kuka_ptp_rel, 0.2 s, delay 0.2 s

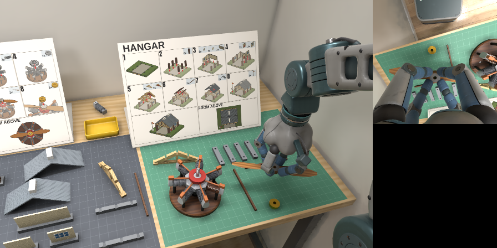R joints 30 -35 8 126 0 45 -36, 506 -62 103, 0 0 -100, 76 65 0, 21, tips 0 -20 157, 20 0 157, 0 20 157, -19 0 157. Torso joints 574. Base. Camera 48 234 688, 72 -11 -68, -10 -99 5

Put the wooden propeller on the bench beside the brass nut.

PTP_REL {A1 1.69, A2 1.53, A3 5.22, A4 -0.05, A5 -0.39, A6 -5.36, A7 -1.00}
GRIP(6.6)
